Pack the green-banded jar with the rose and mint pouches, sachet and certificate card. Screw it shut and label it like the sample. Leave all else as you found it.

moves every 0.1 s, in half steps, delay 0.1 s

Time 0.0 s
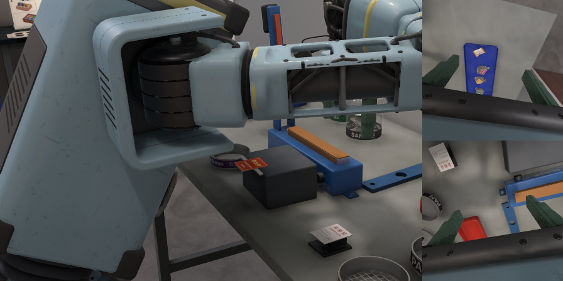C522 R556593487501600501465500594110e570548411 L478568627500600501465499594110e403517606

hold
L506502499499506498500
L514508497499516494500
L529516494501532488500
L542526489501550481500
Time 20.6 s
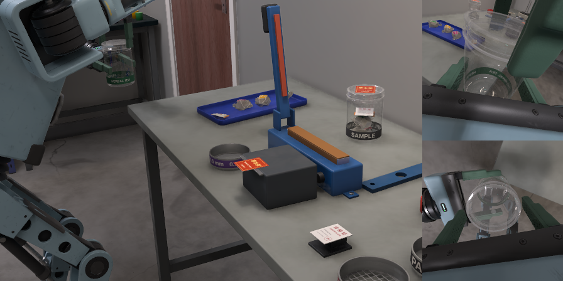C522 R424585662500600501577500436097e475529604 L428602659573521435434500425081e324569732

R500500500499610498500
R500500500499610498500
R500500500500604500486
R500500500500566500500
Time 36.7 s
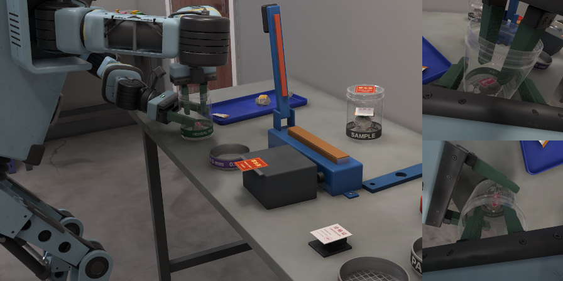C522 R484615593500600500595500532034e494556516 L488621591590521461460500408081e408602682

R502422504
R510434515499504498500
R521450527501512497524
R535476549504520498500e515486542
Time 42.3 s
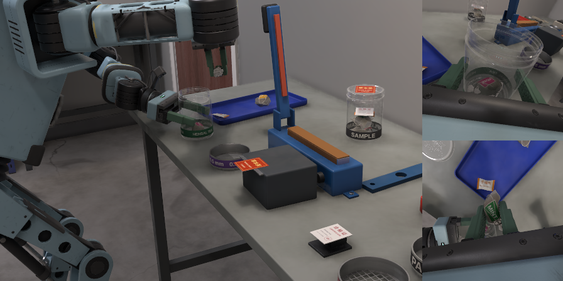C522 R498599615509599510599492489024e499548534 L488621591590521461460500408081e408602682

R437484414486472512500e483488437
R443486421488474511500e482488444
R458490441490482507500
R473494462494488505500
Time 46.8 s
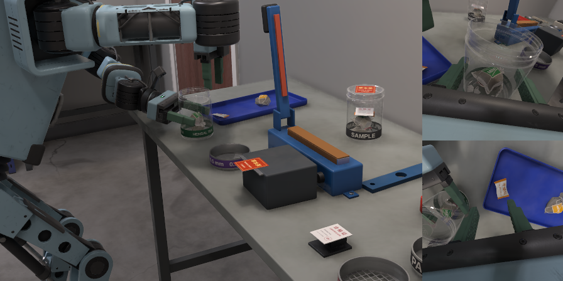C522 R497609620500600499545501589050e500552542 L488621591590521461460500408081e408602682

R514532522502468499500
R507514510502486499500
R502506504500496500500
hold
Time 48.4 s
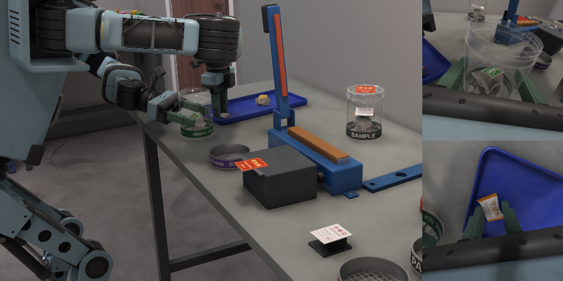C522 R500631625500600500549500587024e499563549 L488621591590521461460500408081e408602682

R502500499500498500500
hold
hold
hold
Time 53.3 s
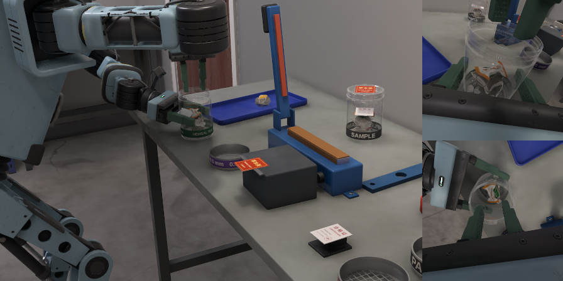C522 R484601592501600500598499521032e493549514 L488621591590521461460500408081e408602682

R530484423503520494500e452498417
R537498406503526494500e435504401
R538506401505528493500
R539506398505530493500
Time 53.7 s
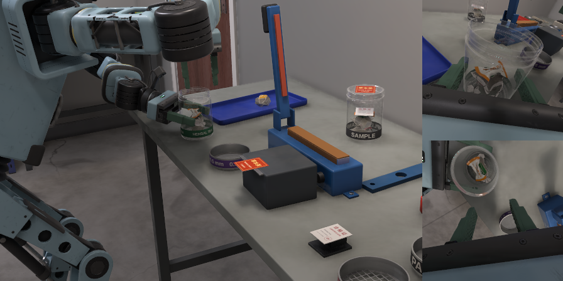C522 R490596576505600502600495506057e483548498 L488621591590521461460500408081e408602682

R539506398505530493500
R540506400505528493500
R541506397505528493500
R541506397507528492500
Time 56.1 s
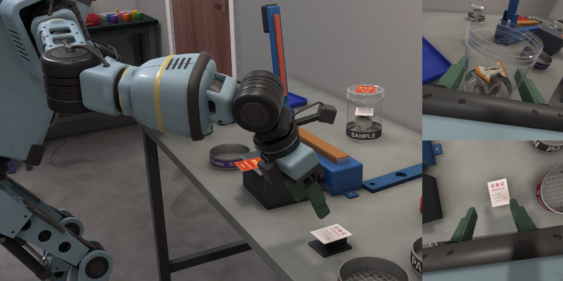C522 R536614452540590517540500408057e441559469 L488621591590521461460500408081e408602682

hold
hold
R507510501
R514522502
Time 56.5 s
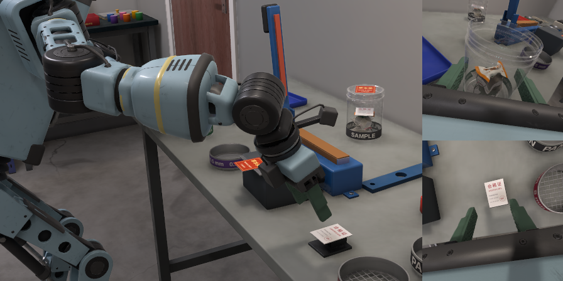C522 R536614452541590517539500408057e442559469 L488621591590521461460500408081e408602682

R524540503
R529554503500498500500
R530554505
R522546504
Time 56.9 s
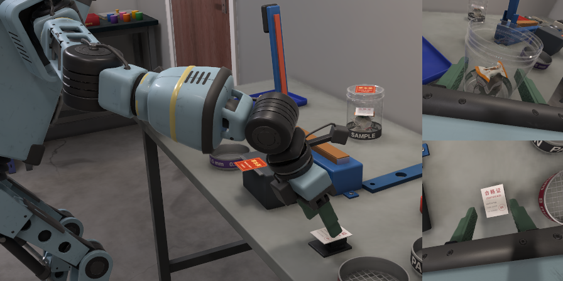C522 R542623452540590517540500408057e448560471 L488621591590521461460500408081e408602682

R515530503
R508516503
R503506501
R502502499500500500483
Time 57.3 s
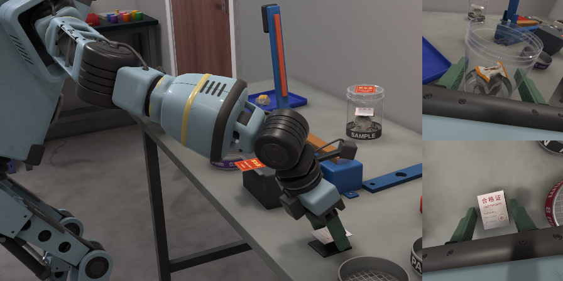C522 R544629453540590517540500408057e454560474 L488621591590521461460500408081e408602682

hold
hold
hold
hold
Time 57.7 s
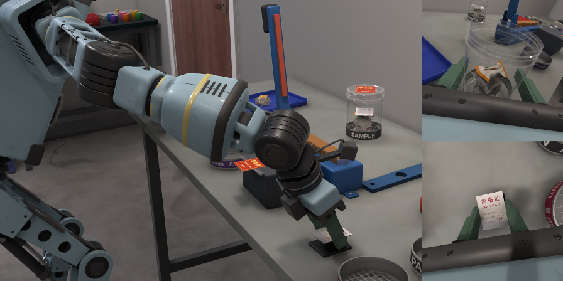C522 R545629453540590517540500408042e454560474 L488621591590521461460500408081e408602682

hold
R497492499
R496480500
R489466506e475504486
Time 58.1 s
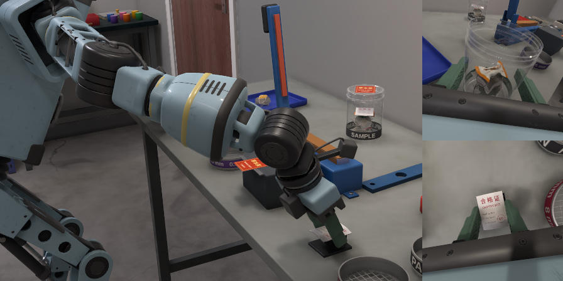C522 R544628453540590517540500408041e454560474 L488621591590521461460500408081e408602682

R482454514499498503500e462500484
R471448531496498505500e446496479
R463450551492496506500e443490478
R456454571493494508500e442488481
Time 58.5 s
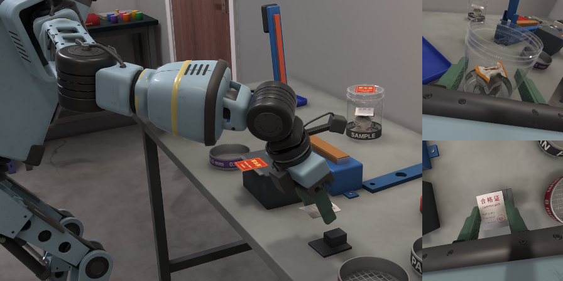C522 R539618458538591516541498409041e446559471 L488621591590521461460500408081e408602682

R452458584492492511500e451488485
R448460590492492511500e459490487
R448462590492492511500e468490494
R449466592492492511500e482490496
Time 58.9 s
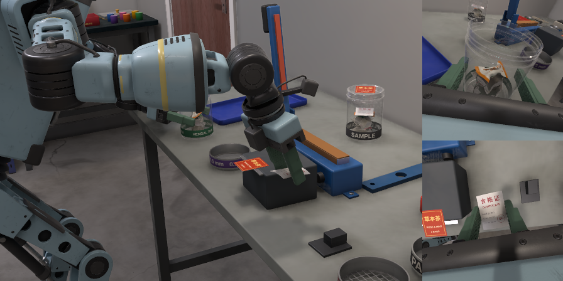C522 R528608475531594511546495411041e435557467 L488621591590521461460500408081e408602682

R451468596492492511500e487490498
R452474598493492513500e500490500
R454478598491492514500e514490502
R458484601493490513500e528490506
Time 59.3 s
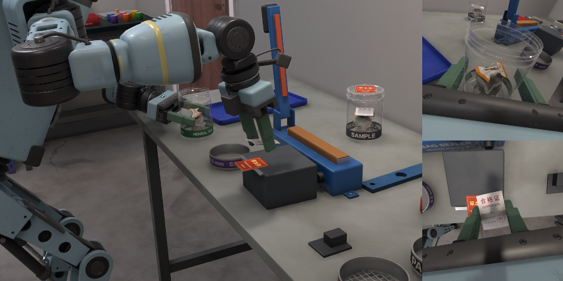C522 R518602495523597506551493414041e431555466 L488621591590521461460500408081e408602682

R462488604493490513500e538490507
R460494605494492514500e552496513
R465492606493492513500
R465496606493492513500
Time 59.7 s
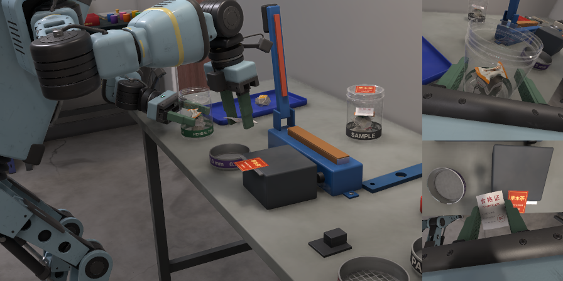C522 R509599517515599501557492418041e439553468 L488621591590521461460500408081e408602682

R464496604493492513500
R464496604493492513500
R464496604493490513500
R464496604493492513500
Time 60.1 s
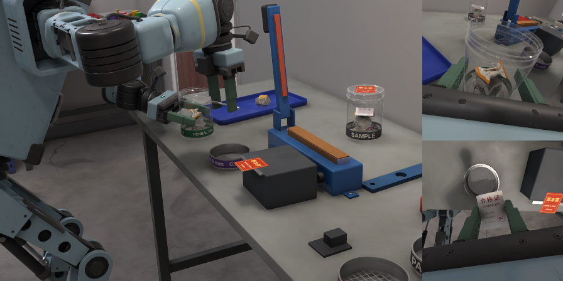C522 R501598540506600496563493422041e456550475 L488621591590521461460500408081e408602682

R464496604495492512500
R464496604495492512500
R464496604494492514500
R467494605494492514500e583490599
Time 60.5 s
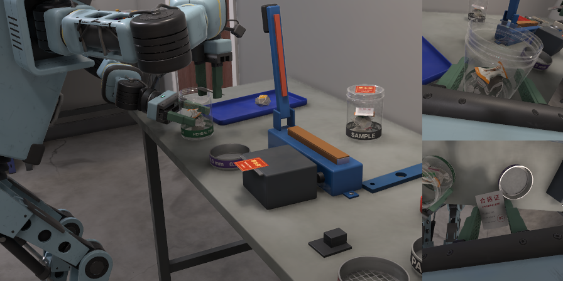C522 R493597562498600491568495427041e476550489 L488621591590521461460500408081e408602682

R466494604495492512500
R467494601495492512500
R469496591495492512500
R477498568497496508500
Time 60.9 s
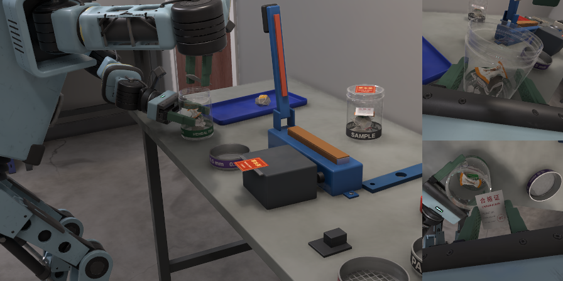C522 R486596584489598486572498431041e492548512 L488621591590520461460500408081e408602682

R485498544498498505500
R493498522
R498500505501498502500
hold
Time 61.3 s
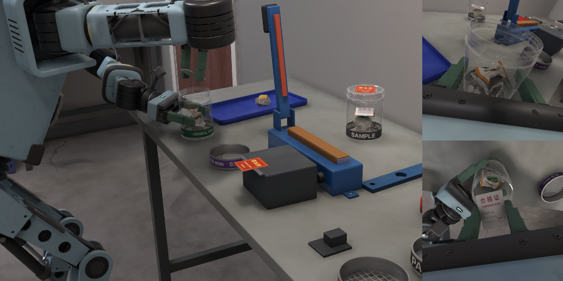C522 R483595593486598484574499432041e497548524 L488621591590521461460500408081e408602682

hold
R500510500
R501520497
R501532497e499506494
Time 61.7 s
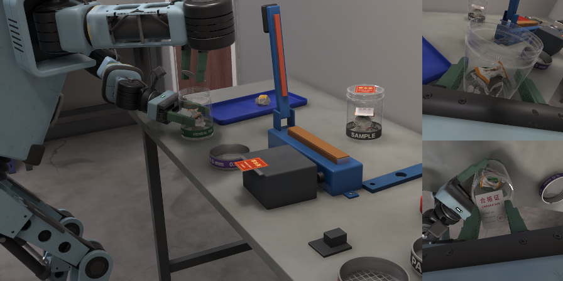C522 R483597592486598484574500433041e497549524 L488621591590521461460500408081e408602682

R502538499
R502538499502500499500
R503536501504500495500
R501530502511500490500
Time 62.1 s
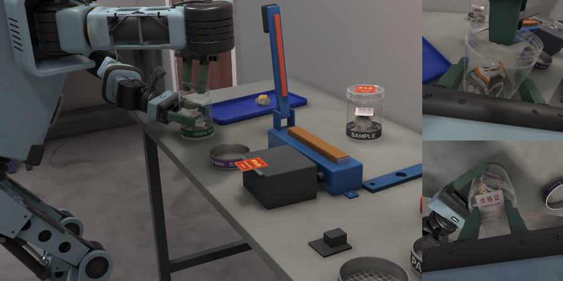C522 R483604592486598485574500433041e496551523 L488621591590521461460500408081e408602682

R502524504517500484500
R501516502516500487500
R501510502511500490500
R501504502506500495500
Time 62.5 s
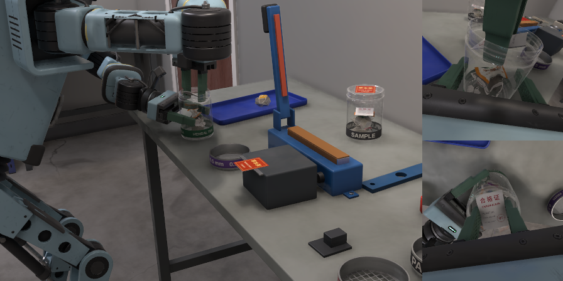C522 R484609593495600495574500433041e495553519 L488621591590521461460500408081e408602682

R500502500504500498504
R502500499
hold
hold
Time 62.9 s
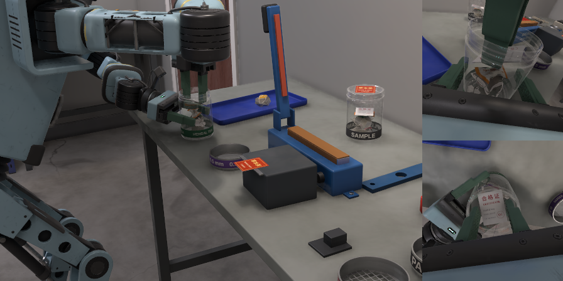C522 R484609593497600497574500433045e494554517 L488621591590521461460500408081e408602682

hold
hold
hold
hold
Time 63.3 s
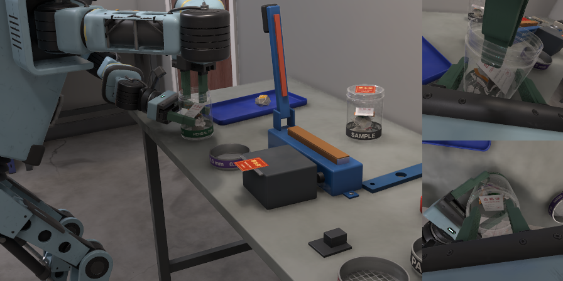C522 R484609593497600497574500433045e494554517 L488621591590521461460500408081e408602682

hold
hold
hold
hold
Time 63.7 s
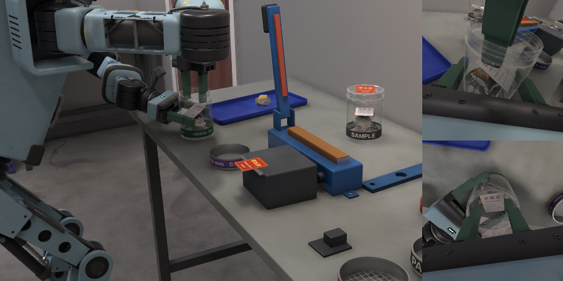C522 R484609593497600497574500433045e494554517 L488621591590521461460500408081e408602682

R500488500
R501476502
R503458505500496500500
R506450511500490500540
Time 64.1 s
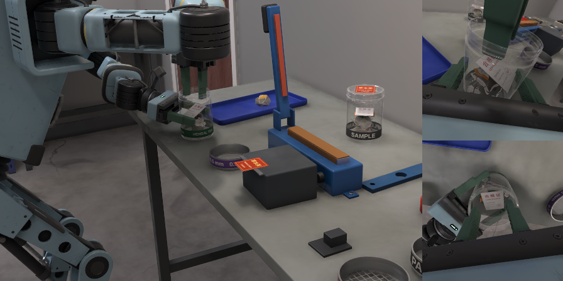C522 R484606593497600497574500433045e494553517 L488621591590521461460500408081e408602682

R514462527500474500540
R521486548501454502540e516486548
R521514570503434501539
R519532587504420500500
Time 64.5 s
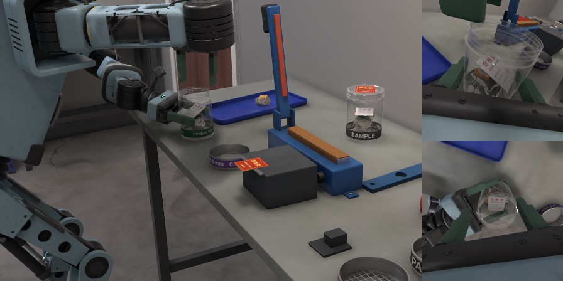C522 R487599601497600497589501454087e496550523 L488621591590521461460500408081e408602682

R506542598503414501500
R495540602503410501500
R485538605505410502500
R483538606505410502500e498512605
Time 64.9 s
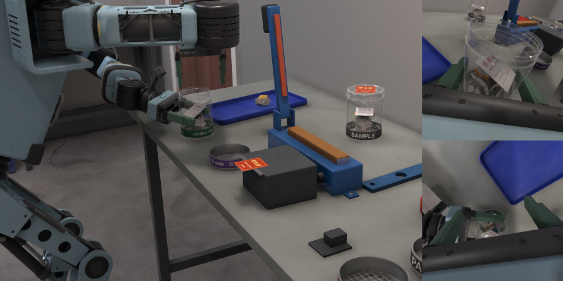C522 R487607622498600497599502516104e500553544 L488621591590521461460500408081e408601682

R481538607504410500500e491512604
R481536607504410498500
R481534602504414500500
R484534594504420500500
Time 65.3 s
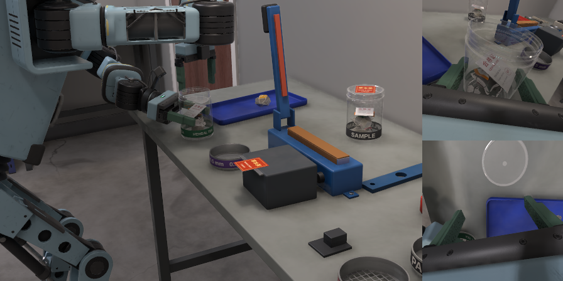C522 R483615644499600499567501574104e498557566 L488621591590521461460500408081e408602682

R487524570502438499500
R492516545502460499500
R498508522502480499500
hold
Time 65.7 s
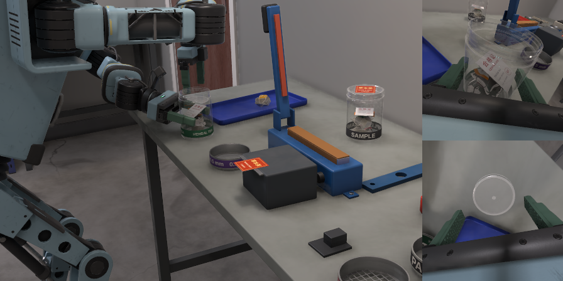C522 R481620658500600499533501594104e493560581 L488621591590521461460500408081e408602682

hold
R500500500
R500502500
R500508500
R500518500
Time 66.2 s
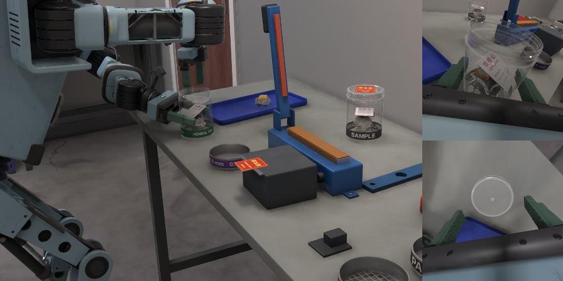C522 R481620658500600500532500595104e493560582 L488621591590521461460500408081e408602682

R498532501
R498542501
R500544500
R500536500
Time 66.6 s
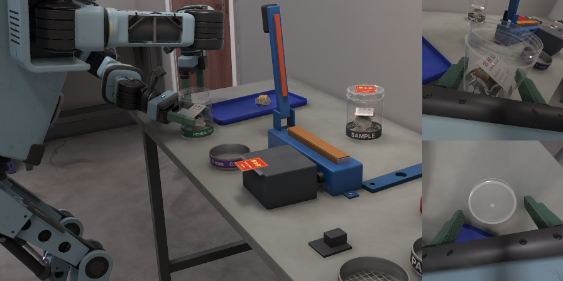C522 R480627658500600500533500595104e492563582 L488621591590521461460500408081e408602682

R500524500
R500514500500500500480
R500506500
hold
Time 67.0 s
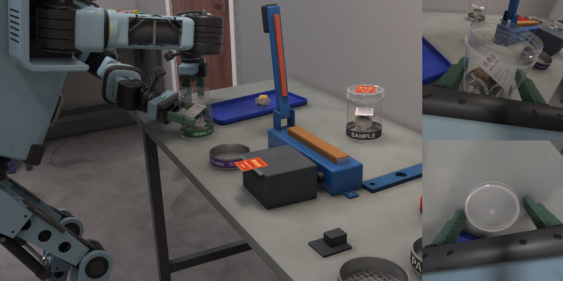C522 R480632658500600500533500595094e492566582 L488621591590521461460500408081e408602682

hold
hold
R500500500500500500496
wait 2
R500490500
R502478499
R503462492500494500500
